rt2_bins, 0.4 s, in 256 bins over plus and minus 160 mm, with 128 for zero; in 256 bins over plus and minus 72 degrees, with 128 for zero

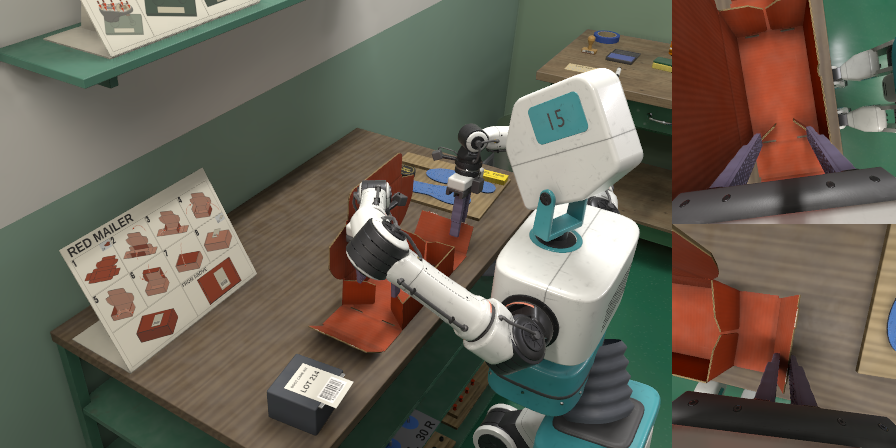R 395 -286 47, 1 14 -99, 1 -99 -14, 17. L 426 69 85, 1 -14 -99, -100 1 -1, 81. Base. Camera -224 1209 1106, 47 -69 -55, -83 -56 0

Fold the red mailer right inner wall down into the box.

0 128 129 125 128 128 128 255 128 128 128 128 128 128 96 128 128 128
